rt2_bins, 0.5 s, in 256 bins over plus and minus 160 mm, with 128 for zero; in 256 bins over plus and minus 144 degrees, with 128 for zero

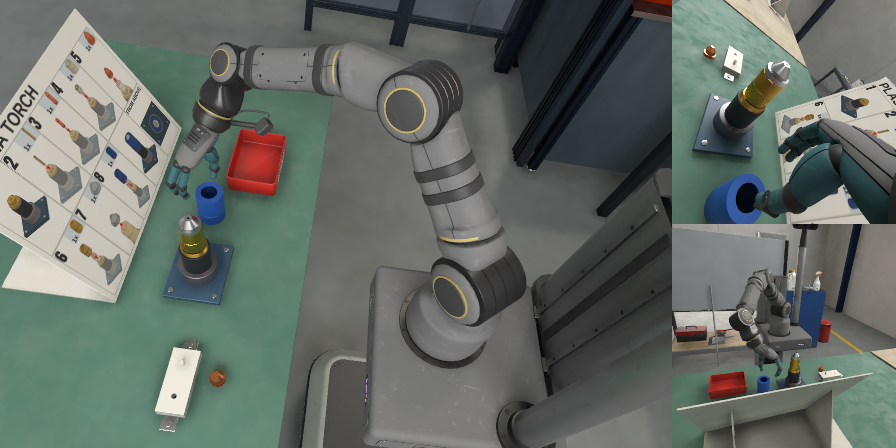R 507 -183 117, 0 0 -100, 61 79 0, 49, tips 13 8 105, 18 70 106, 3 70 106. Base. Camera 304 345 815, -5 -57 -82, -99 -9 12

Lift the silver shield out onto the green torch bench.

0 119 194 170 128 128 130 101 128 129 128 128 127 128 128 128 128 128 128 128
